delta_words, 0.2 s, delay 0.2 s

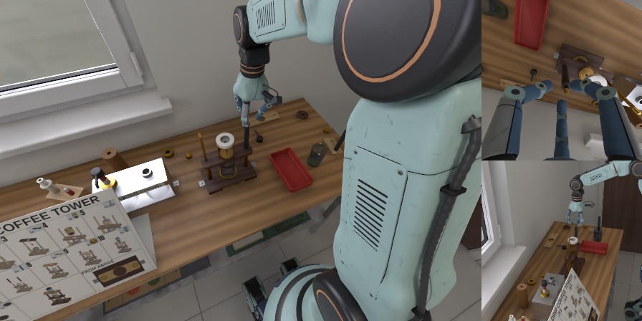R 27 435 473, -1 100 1, -98 0 -20, 34, tips 0 -25 147, 21 12 147, -22 13 147. Base. Camera 713, 0 81 58, 100 0 0

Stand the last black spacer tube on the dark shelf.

R right 70 up 41 away 12 tipaway 13 cw 15 tipleft 4 open 1t500500500i501500500m500500500 B500500500
